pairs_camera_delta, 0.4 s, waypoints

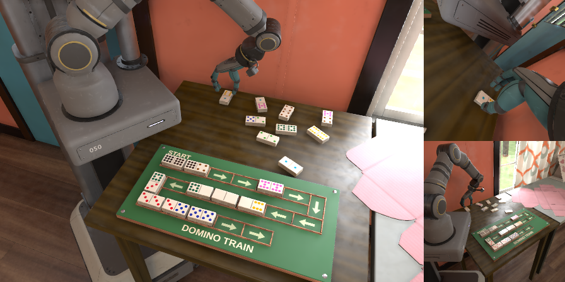R 41 -154 975, 1 71 71, -91 -29 31, 39, tips 12 14 105, 18 65 106, 3 65 106. Base. Camera 637, -2 -70 -71

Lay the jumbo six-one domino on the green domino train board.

position x=+2 y=-3 z=+22 rotation rx=+0.4 ry=-3.2 rz=-3.3 grip=+1 thumb thumb_x=+0 thumb_y=-1 thumb_z=+0 index index_x=+0 index_y=+0 index_z=+0 middle middle_x=+0 middle_y=+0 middle_z=+0 | base forward=+0 left=+0 turn_left=+0.0
